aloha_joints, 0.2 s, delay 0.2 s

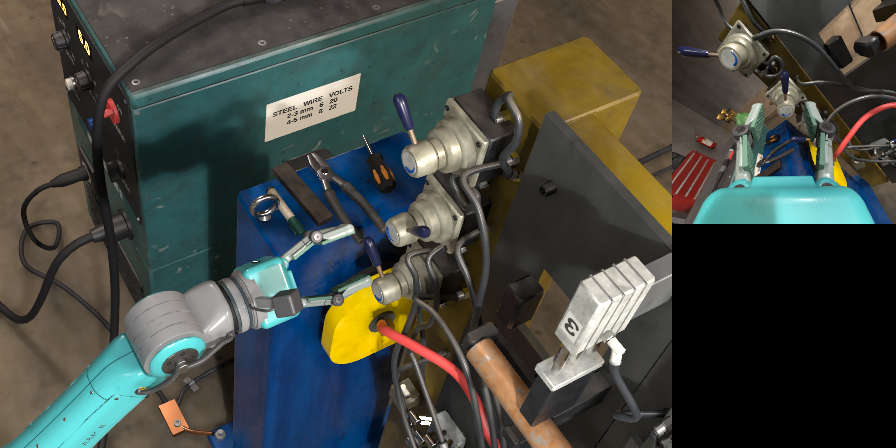R joints 45 8 126 0 -43 40, 755 -461 1064, 70 -71 0, -55 -54 -64, 52. Camera 90 -535 1977, 61 9 -79, 26 -96 9
[0.793, 0.131, 2.198, 0.004, -0.758, 0.695, 0.54]

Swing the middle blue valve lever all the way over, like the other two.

[0.805, 0.230, 2.080, 0.021, -0.739, 0.682, 0.54]
